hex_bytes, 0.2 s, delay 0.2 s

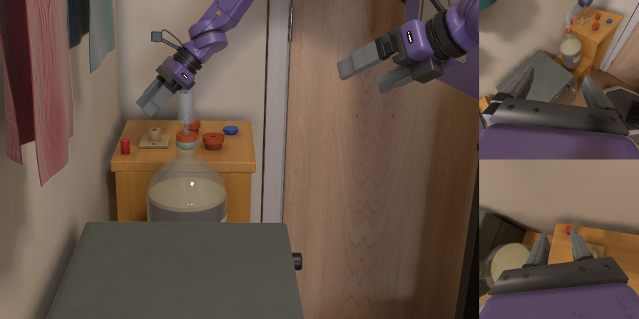R -202 467 1515, -66 71 -25, -36 0 93, 42. L 199 267 1043, -69 55 48, 71 35 61, 94. Camera 583, 1 36 93, 100 -2 0

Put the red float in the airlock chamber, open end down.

7FD82485E7E67EA8068C4800800800800800800000
